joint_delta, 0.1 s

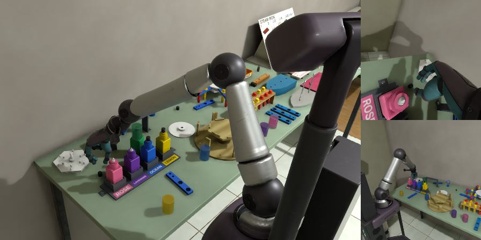R joints 15 37 32 94 -4 21 -28, 609 148 72, -1 -1 -100, 79 61 -1, 22, tips 15 28 125, 23 65 125, 6 65 125, -10 40 66, -22 39 60. Torso joints 605. Base. Camera -188 667 880, 53 -63 -56, -74 -67 5

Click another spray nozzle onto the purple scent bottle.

R507546509502492468473501t500500500i500500500m500500500r500500500l500500500 B500500500
